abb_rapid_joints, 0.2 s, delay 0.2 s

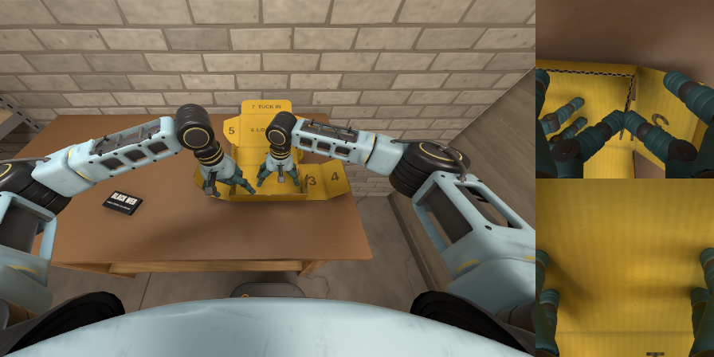R joints 75 19 -87 84 76 -86 -26, 479 -36 885, 0 0 -100, -2 100 0, 112, tips 18 -66 131, 19 66 131, -19 66 132, -19 -66 131. L joints 71 46 -74 119 82 -90 -19, 400 110 958, 0 -14 -99, -2 99 -14, 87, tips 19 37 131, 19 -66 131, -19 -5 129, -19 5 129. Torso joints 713. Base. Head 0 55. Camera 121 0 1403, 57 0 -82, 0 -100 0
T_ROB_R: MoveAbsJ [74.7,19.3,-87.5,84.4,75.9,-86.0,-26.1], vmax, fine, tool0;
T_ROB_R: g_MoveTo 111.7;
T_ROB_R: Set_thumb [18.3,-66.2,131.4];
T_ROB_R: Set_index [18.6,66.0,131.4];
T_ROB_R: Set_middle [-18.6,66.1,131.6];
T_ROB_R: Set_ring [-18.6,-66.1,131.1];
T_ROB_L: MoveAbsJ [71.0,46.1,-74.5,118.6,82.0,-90.0,-18.7], vmax, fine, tool0;
T_ROB_L: g_MoveTo 86.9;
T_ROB_L: Set_thumb [18.6,37.2,130.7];
T_ROB_L: Set_index [18.6,-65.8,131.2];
T_ROB_L: Set_middle [-18.6,-5.3,129.3];
T_ROB_L: Set_ring [-18.6,4.6,128.8];
Set_torso [713.3];
Set_base [0.0,0.0,0.0];
Set_head [-0.1,55.2];

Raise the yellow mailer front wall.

T_ROB_R: MoveAbsJ [75.8,19.3,-86.6,85.0,77.1,-87.8,-25.9], vmax, fine, tool0;
T_ROB_R: g_MoveTo 106.1;
T_ROB_R: Set_thumb [18.5,-61.8,133.0];
T_ROB_R: Set_index [18.6,60.4,133.6];
T_ROB_R: Set_middle [-18.6,60.9,133.2];
T_ROB_R: Set_ring [-18.6,-59.5,133.6];
T_ROB_L: MoveAbsJ [70.0,45.2,-74.7,113.3,81.4,-87.3,-23.0], vmax, fine, tool0;
T_ROB_L: g_MoveTo 86.5;
T_ROB_L: Set_thumb [18.6,37.0,130.6];
T_ROB_L: Set_middle [-18.6,-3.3,127.3];
T_ROB_L: Set_ring [-18.6,5.3,130.5];
Set_torso [712.5];
Set_base [-0.1,0.0,0.0];
Set_head [-0.3,55.1];
